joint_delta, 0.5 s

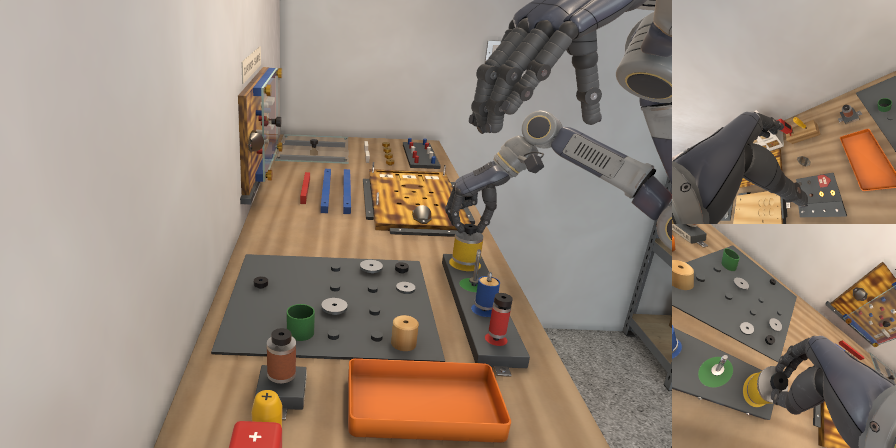R joints 48 -18 8 124 23 -75 -34, 282 -385 106, 0 0 -100, 93 -36 0, 23, tips 14 24 125, 24 62 125, 6 62 125, -10 42 56, -22 42 51. L joints -59 92 53 97 -74 -97 -33, 505 107 460, 0 0 -100, -100 0 0, 96, tips 15 12 123, 21 -106 124, 4 -106 125, -13 -107 122, -28 -104 102. Torso joints 735. Base. Camera 821 569 574, -24 -88 -41, -97 24 4

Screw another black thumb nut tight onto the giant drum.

R496509494493492501509518t500493500i500511500m500512500r500499504l500499503 L501500500499500500500500
